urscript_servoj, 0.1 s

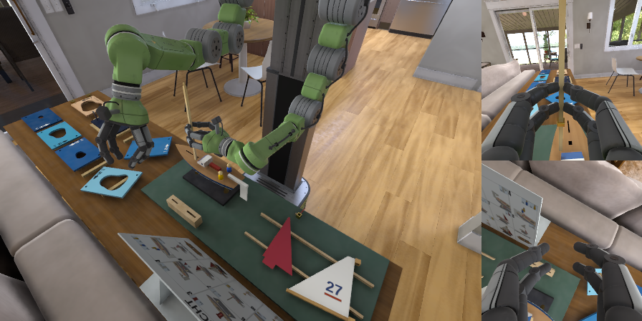R joints -14 32 54 26 148 101 -138, 735 -35 1062, 45 11 -89, 48 -87 13, 37, tips 18 -26 147, 18 27 147, -18 26 146, -18 -26 146. L joints -2 6 14 77 120 -109 35, 491 -69 990, -2 -100 -7, -99 3 -10, 1, tips 18 7 145, 18 -9 145, -18 -9 146, -18 8 145. Torso joints 742. Base. Camera 878 447 1452, -56 -45 -70, -62 79 -1
servoj([-0.2443, 0.5571, 0.9345, 0.4575, 2.5900, 1.7694, -2.4111]) # right
rq_move(181) # right
set_thumb([0.018, -0.026, 0.147]) # right
set_index([0.018, 0.027, 0.147]) # right
set_middle([-0.018, 0.026, 0.146]) # right
set_ring([-0.018, -0.026, 0.146]) # right
servoj([-0.0395, 0.0970, 0.2438, 1.3354, 2.1030, -1.8939, 0.6120]) # left
rq_move(253) # left
set_thumb([0.018, 0.007, 0.145]) # left
set_index([0.018, -0.009, 0.145]) # left
set_middle([-0.018, -0.009, 0.146]) # left
set_ring([-0.018, 0.008, 0.145]) # left
set_torso([0.742])
set_base([0.000, 0.000, 0.0000])

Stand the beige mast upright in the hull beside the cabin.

servoj([-0.2443, 0.5579, 0.9335, 0.4571, 2.5903, 1.7686, -2.4108]) # right
set_middle([-0.018, 0.026, 0.147]) # right
servoj([-0.0519, 0.0721, 0.2297, 1.3287, 2.1516, -1.8483, 0.6167]) # left
rq_move(255) # left
set_thumb([0.018, -0.022, 0.125]) # left
set_index([0.018, 0.033, 0.111]) # left
set_middle([-0.018, 0.035, 0.111]) # left
set_ring([-0.018, -0.034, 0.112]) # left
set_base([0.000, 0.000, -0.0001])
